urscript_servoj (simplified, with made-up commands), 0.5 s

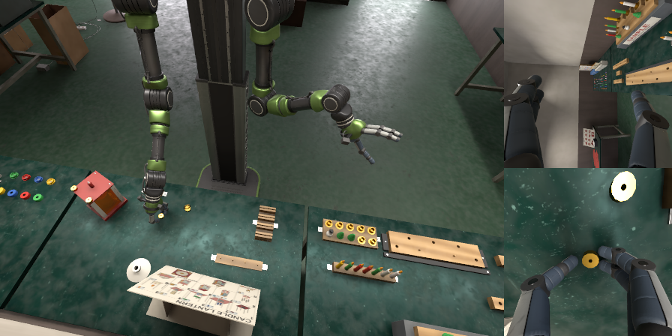R joints -7 6 54 -30 -24 -138, 500 -193 17, 0 0 -100, -98 20 0, 29, tips 0 -24 146, 12 23 147, -12 23 146. L joints 60 -5 132 -1 -85 0, 339 665 512, 49 86 -14, -8 -12 -99, 126, tips 0 75 145, 12 -74 147, -12 -74 147. Torso joints 832. Base. Camera 966 296 1176, -58 -7 -81, -16 99 3
right: servoj([-0.1188, 0.0996, 0.9460, -0.5196, -0.4219, -2.4125])
right: rq_move(196)
right: set_thumb([0.000, -0.024, 0.146])
right: set_index([0.012, 0.023, 0.147])
right: set_middle([-0.012, 0.023, 0.146])
left: servoj([1.0398, -0.0854, 2.3054, -0.0089, -1.4897, 0.0053])
left: rq_move(0)
left: set_thumb([0.000, 0.075, 0.145])
left: set_index([0.012, -0.074, 0.147])
left: set_middle([-0.012, -0.074, 0.147])
set_torso([0.832])
set_base([0.000, 0.000, 0.0000])

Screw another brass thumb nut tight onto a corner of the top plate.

right: servoj([-0.1188, 0.1011, 0.9399, -0.5236, -0.4183, -2.4086])
right: rq_move(217)
right: set_thumb([0.000, -0.018, 0.146])
right: set_index([0.012, 0.016, 0.147])
right: set_middle([-0.012, 0.017, 0.146])
left: servoj([1.0390, -0.0853, 2.3054, -0.0095, -1.4899, 0.0059])
set_base([0.000, 0.000, -0.0001])
